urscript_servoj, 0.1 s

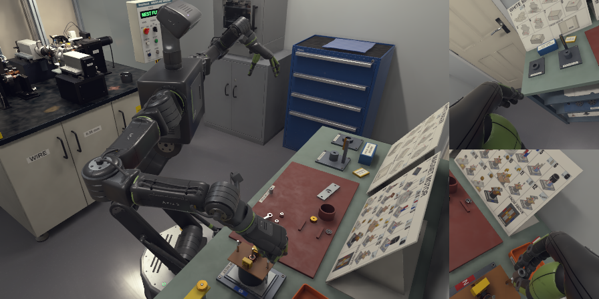R joints 110 101 -108 94 98 -56 -9, 397 -551 142, 1 11 -99, 100 1 1, 3, tips 15 36 124, 23 58 126, 6 52 124, -10 43 56, -22 41 51. L joints 84 83 -42 136 91 -98 52, 333 302 306, 0 0 -100, -100 0 0, 96, tips 15 12 123, 21 -106 124, 4 -106 125, -13 -107 122, -28 -104 102. Torso joints 435. Base. Camera 376 -1083 775, -13 84 -53, 99 15 -1
servoj([1.9273, 1.7676, -1.8837, 1.6396, 1.7083, -0.9717, -0.1519]) # right
rq_move(246) # right
set_thumb([0.015, 0.036, 0.124]) # right
set_index([0.023, 0.058, 0.126]) # right
set_middle([0.006, 0.052, 0.124]) # right
set_ring([-0.010, 0.043, 0.056]) # right
set_little([-0.022, 0.041, 0.051]) # right
servoj([1.4686, 1.4434, -0.7273, 2.3802, 1.5841, -1.7039, 0.9006]) # left
rq_move(0) # left
set_thumb([0.015, 0.012, 0.123]) # left
set_index([0.021, -0.106, 0.124]) # left
set_middle([0.004, -0.106, 0.125]) # left
set_ring([-0.013, -0.107, 0.122]) # left
set_little([-0.028, -0.104, 0.102]) # left
set_torso([0.435])
set_base([0.000, 0.000, 0.0000])

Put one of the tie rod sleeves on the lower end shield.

servoj([1.9197, 1.7655, -1.8944, 1.6341, 1.7180, -0.9568, -0.1595]) # right
rq_move(255) # right
set_thumb([0.017, 0.044, 0.122]) # right
set_index([0.022, 0.050, 0.123]) # right
set_middle([0.006, 0.051, 0.124]) # right
set_little([-0.021, 0.041, 0.052]) # right
set_base([0.000, 0.000, 0.0001])
